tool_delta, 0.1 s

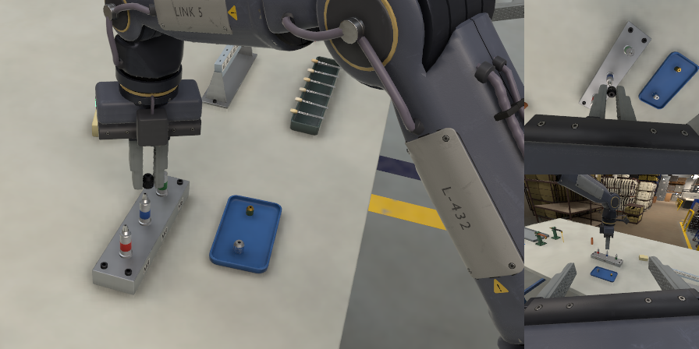R 341 350 728, -98 15 -16, -19 -17 97, 110. L -77 530 644, 0 100 0, 97 0 23, 14. Camera 629, 7 62 78, 99 -11 0

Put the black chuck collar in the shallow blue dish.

R500500500500500500500 L497523489500500503487
